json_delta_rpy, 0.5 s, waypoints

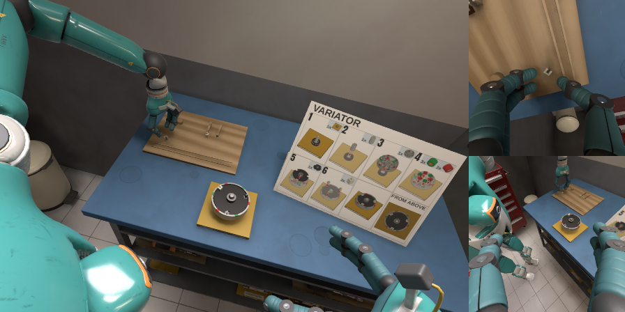R 403 -97 330, -25 83 -50, 97 25 -5, 126, tips 0 -75 146, 12 74 147, -12 74 147. L 357 508 60, 6 -1 -100, -87 -50 -5, 28, tips 0 23 145, 12 -22 147, -12 -22 146. Base. Camera 209 -135 687, 38 54 -75, 89 -44 14

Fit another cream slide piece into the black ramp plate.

{"right": {"position": {"x": 0.4, "y": -0.1, "z": -0.3}}, "left": {"position": {"x": 0.0, "y": 1.9, "z": -15.1}, "thumb": {"thumb_x": 0.0, "thumb_y": 0.1, "thumb_z": 0.0}, "index": {"index_x": 0.0, "index_y": -0.1, "index_z": -0.1}}, "base": {"forward": 0.0, "left": -0.1, "turn_left": 0.0}}
